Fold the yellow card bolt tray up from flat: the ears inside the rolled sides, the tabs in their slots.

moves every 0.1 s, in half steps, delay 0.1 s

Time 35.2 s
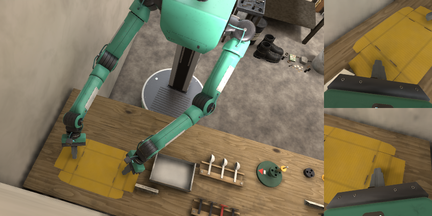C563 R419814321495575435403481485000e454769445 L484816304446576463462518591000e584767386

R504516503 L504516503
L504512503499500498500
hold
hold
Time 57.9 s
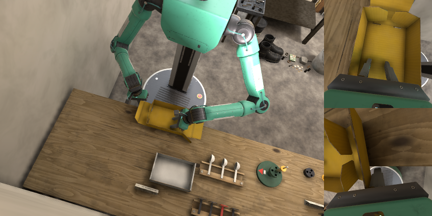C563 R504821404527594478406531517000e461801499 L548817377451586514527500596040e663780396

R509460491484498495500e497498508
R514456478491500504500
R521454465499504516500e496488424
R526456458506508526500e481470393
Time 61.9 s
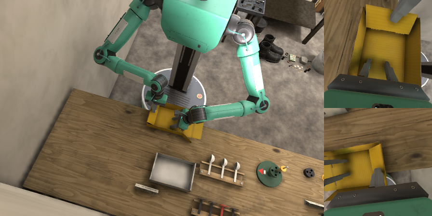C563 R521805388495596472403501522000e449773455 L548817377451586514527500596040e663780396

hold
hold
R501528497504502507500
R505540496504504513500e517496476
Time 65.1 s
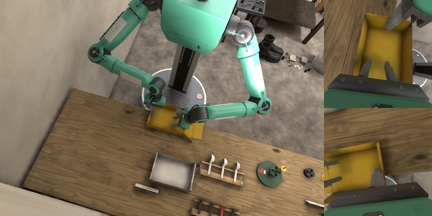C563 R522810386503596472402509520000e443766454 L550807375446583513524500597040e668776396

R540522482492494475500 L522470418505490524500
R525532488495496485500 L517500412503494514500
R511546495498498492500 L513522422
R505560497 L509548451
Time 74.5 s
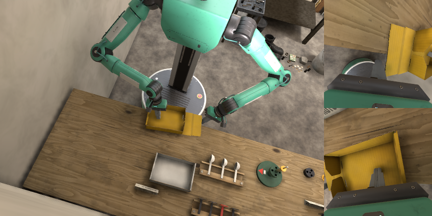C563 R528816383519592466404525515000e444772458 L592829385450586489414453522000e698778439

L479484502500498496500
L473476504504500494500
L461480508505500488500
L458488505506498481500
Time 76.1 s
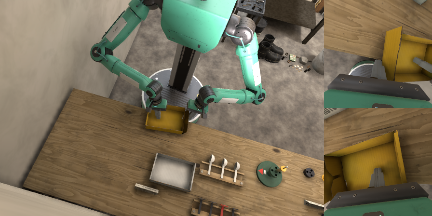C563 R528816383519592466404525515000e444772458 L570807383482596478403485517000e661790408

L472442485494494478500e431456405
L467462492497496484500e439456421
L466490499498496487500e450460440
L468510502498496487500e460464451
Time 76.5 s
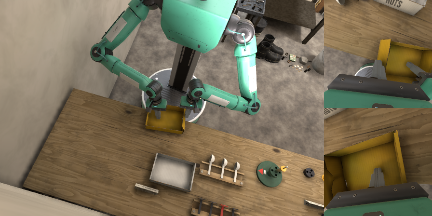C563 R528816383519592466404525515000e444772458 L564797380497596472401501513000e648781391

L475522503500498491500e473470464
L481526503500498496500e486476476
L489526501e500484487
L496524500502502504500e513488494
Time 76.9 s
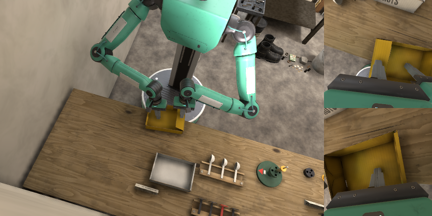C563 R528816383519592466404525515000e444772458 L559801381504596472401507511000e645776385

L500522500501502506500e521488497
L502518499502502508500e525488497
L504516498503504510500e530486497
L508516498502504508500e530486498
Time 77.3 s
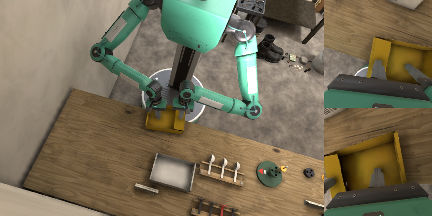C563 R528816383519592466404526515000e444772458 L558805381499596472401502513000e650773384

L508516498501502506500e524486499
L505518497501500502500e513486494
L499526498499498494500e488484484
L494532496499496485500e466482476
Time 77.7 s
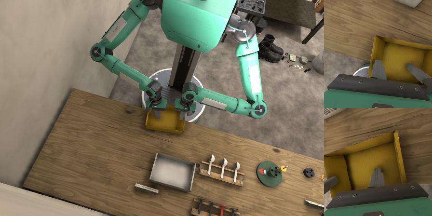C563 R528816383519592465404525515000e444772458 L559808380496596473401499514000e652770382

L496534497499494480500e458478474
L504530498497494479500e462478476
R499530503 L511516499497496484500e475480481
R497532504 L519506497498496487500e491482487
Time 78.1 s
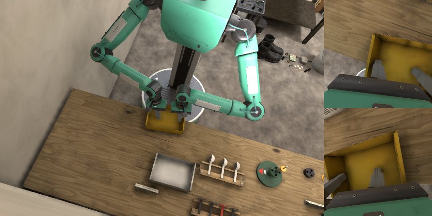C563 R528816383519592466405526515000e444772458 L559814380510595471401513510000e644765377

R495534503 L523500497e504480489
R491536504 L525494497e513478489
L525494497e513484494
hold
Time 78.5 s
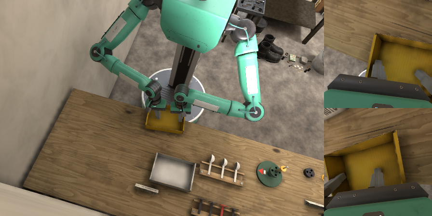C563 R528816383521591465405527514000e444772459 L561813380513595471402516508000e645761375

hold
hold
L506482499502502504500e511478490
L505470497503504512500e524460486
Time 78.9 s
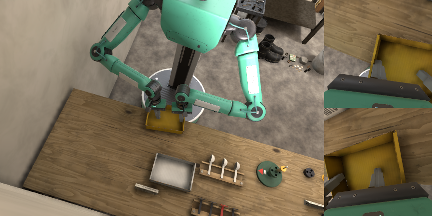C563 R528816383521591465405527514000e444772459 L561813380512595471402515509000e646760374

L509472496502504513500e534468492
L510490497502504513500e532484502
L510502497500502509500
L508512498
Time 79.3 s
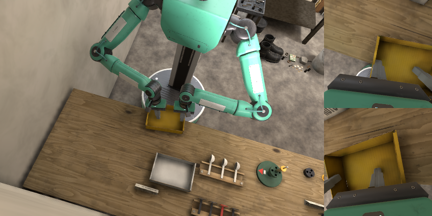C563 R528816383521591465405527514000e444772459 L561810380501596473401504512000e652756374

L508522498
L510528497
L510526497
hold
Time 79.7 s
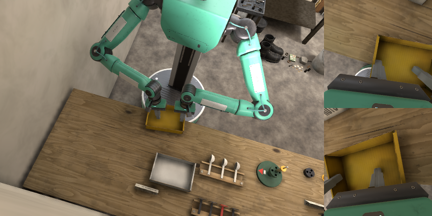C563 R528816383521591465405527514000e444772459 L561812380499596472401503513000e652756374

hold
hold
R496522502 L502490499501502506500
R503510501 L496458497498504514500
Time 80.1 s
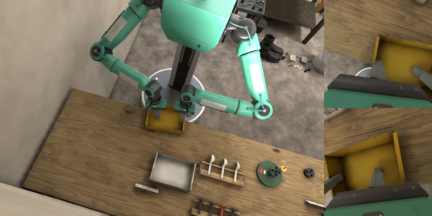C563 R528816383521591465405527514000e444772459 L561812380500596472401504513000e652756374

R506508495 L506426490494506523500
R512508483 L519416484491510527540
R523508464 L519440475491518522500
R533508446 L510474466492526515500
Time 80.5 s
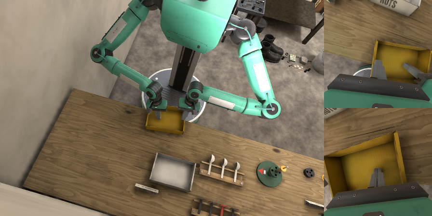C563 R530816381519592467404525515000e447772455 L563798377483593469403488519019e665749377

R537510439 L504492458494530510500
R534508441 L503494456492532506500e541470511
R524508455 L501494457492536506500e537470511
R515504472 L501494457492538506500e535472512
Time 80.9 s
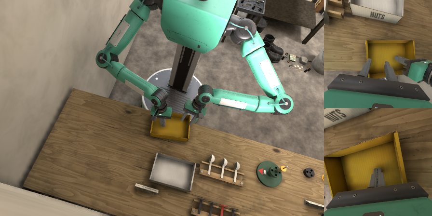C563 R537816369519593467404525515000e455771446 L564795368469590469410484541040e675743379

R507474488 L501494457491538504500
R498438496497498499500 L499494458491538504500
R486410507489488496500 L498494459491538504500
R477408522481478494540 L499494458491538504500
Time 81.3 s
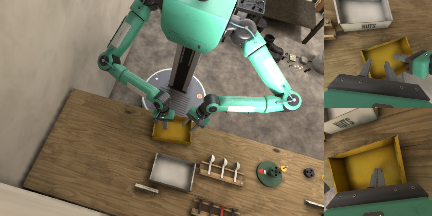C563 R538808367520592466404525513000e453767444 L565795358458587475426484566040e680738381

R485430547478480495540 L498494459491538504500
R501454571477490498540 L498496459492536506500
R513468585475496499530e466508548 L496498460492534506500
R515470589476498501500 L494500461492534506500
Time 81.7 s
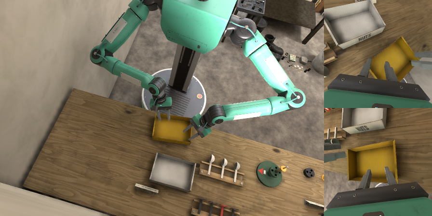C563 R536794378526585454404529498057e444766453 L564794349449584483448485584040e682736382

R514472596476498501500 L491502460492534506500
R514472598474498502500 L493506459492534506500
R514474600475498503500 L494506461492534506500
R513476594477500503500e494524538 L492508461492536506500
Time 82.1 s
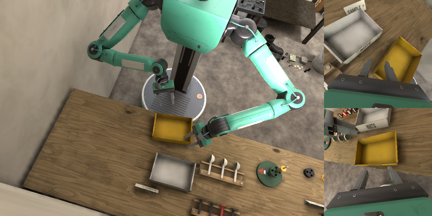C563 R539788398526575439404527491059e440771464 L563795340441581492471488595040e679737380

R509484560486500503500e497516521 L492510461492536506500
L491512460491536504500
R500500500500500500500 L490512458489538505500
R498502501 L490514461489538505500
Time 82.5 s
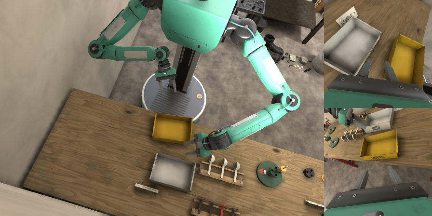C563 R540785408525569433404524489059e440773467 L561797331437578505498493600040e672741377

L489514463491536504500
L488514466491534504500
L492508479495522503500
L497502495498508501500
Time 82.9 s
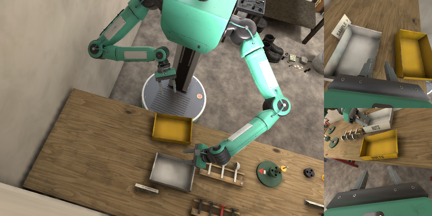C563 R540785408526570433404525489059e440773467 L559800322437576517524499597040e663745374

hold
hold
hold
hold
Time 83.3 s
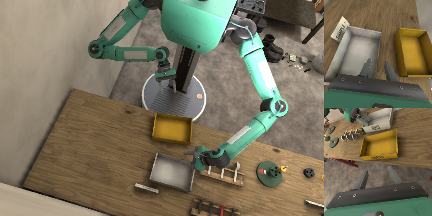C563 R540786408526570433404525489059e440773467 L559801322437576517526499597040e663745374

R499500503
R497500504
hold
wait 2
L479528508
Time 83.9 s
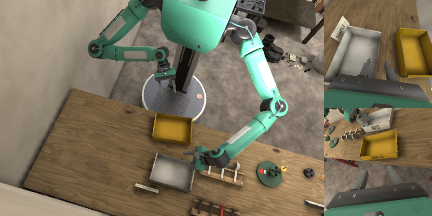C563 R540786408526570433404525489059e440773467 L559801322437576517526499597040e663745374

L462554514498500501500
L461556515e464524495
L470538511
L483518506
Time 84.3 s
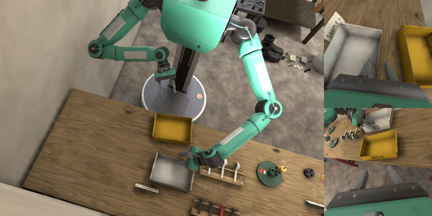C563 R540786408526570433404525489059e440773467 L551811324437575517526500597040e657749373

hold
hold
L501498502500500500460
hold
L499498503
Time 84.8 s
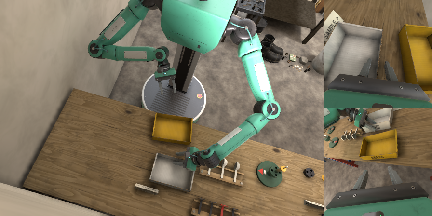C563 R540786409526570433404525489059e440773467 L551812324437575517526500597021e656750373

hold
L499496503
L499486503
L499478503
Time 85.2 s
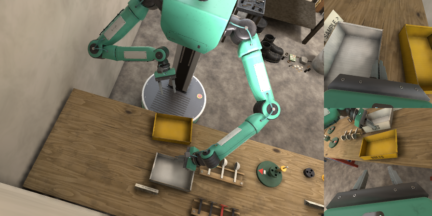C563 R540786408526570433404525489059e440773468 L551812324437575517526500597001e656749373

L501482502
hold
hold
hold
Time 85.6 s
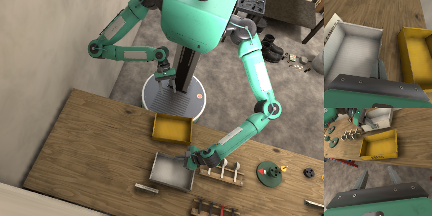C563 R540786408526570433404525489059e440773468 L551809324437575517526500597001e657748373

L481484511
L460474522
L441476529
L431488532
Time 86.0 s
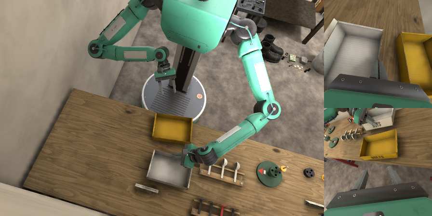C563 R540786408526570433404525489059e440773468 L544806328437576517526500597001e654747371

L419494535500502500500
L411494537
L403494539498502501500
L400494540498504501500
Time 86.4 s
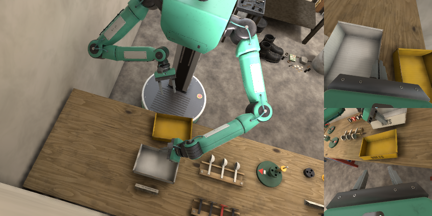C563 R540786408526570433404525489059e440773467 L525805335437576518527500596001e641749368

L399496543500504500500
L400496547500504500500
L408496548500504500500
L416496550498504501500e426496499
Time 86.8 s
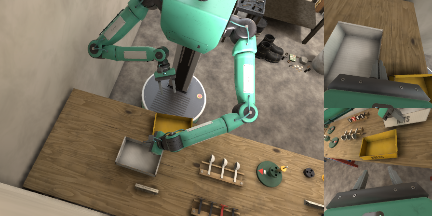C563 R540786408526570433404525489059e440773467 L503805344438576520530500595001e624750367

L429498550498504501500
L443498557
L458500574500504500500
L470504593500504500500
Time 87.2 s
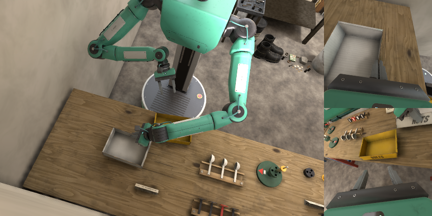C563 R540786409526570433404525489059e440773467 L490805356438576521533500594001e614749367

L480508599
L487514596500502500500
L492522571
L494528543
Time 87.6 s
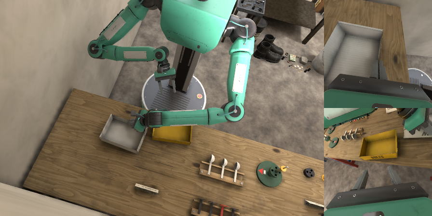C563 R540786409526569433404525489059e440773467 L486808375439576522534500594001e612751368

L499524521
L499514507
L501506502
hold
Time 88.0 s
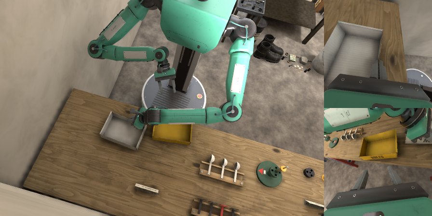C563 R540786409526570433404525489059e440773467 L486812378438576522534500594001e611753369

hold
L501498502500500500500
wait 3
L503498501500500500539
hold
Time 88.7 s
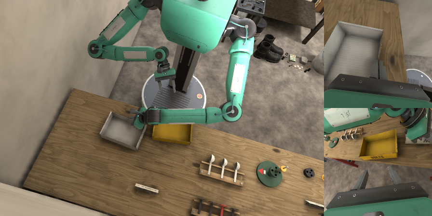C563 R540786409526570433404525489059e440773467 L486812378438576522534500594002e611753369

hold
L501498502
hold
hold
L503486501
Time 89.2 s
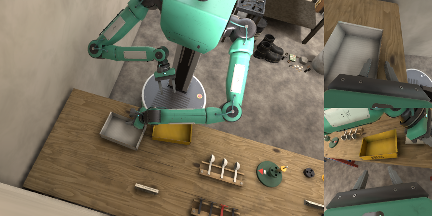C563 R540786409526570433404525489059e440773467 L486812378439576522534500594040e611753369

L509456500
L514432497
L516430497
L516436497
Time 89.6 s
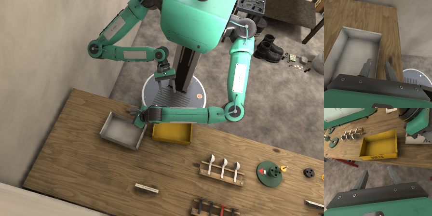C563 R540786409526569433404525489059e440773467 L487802377438576522534500594040e614747367

L514444497
L521450497501496502520
L536462496500482504500
L547466497502470508500
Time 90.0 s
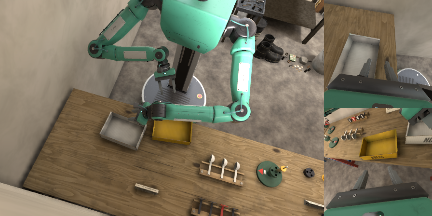C563 R539786409526570433404525489059e440773467 L491791376437575520531500595055e621742365

R504498503 L552468497502466508500
L551470495502464508500
L549470496500464509500
L549472496500464509500
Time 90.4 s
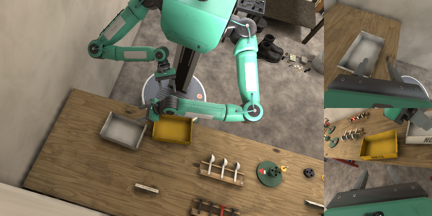C563 R540786409526570433404525489059e440773467 L502785375430571503506501600060e635742365

L549470496502466508500
L542474495502470508500e543510510
L521484498
L505496502
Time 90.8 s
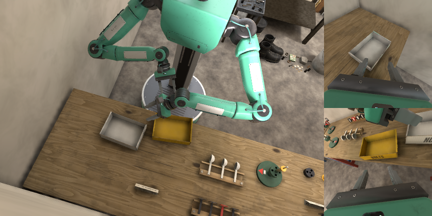C563 R540786409526570433404525489059e440773467 L511779373427567487483500598060e644744367

hold
hold
L501498502500498500500
hold
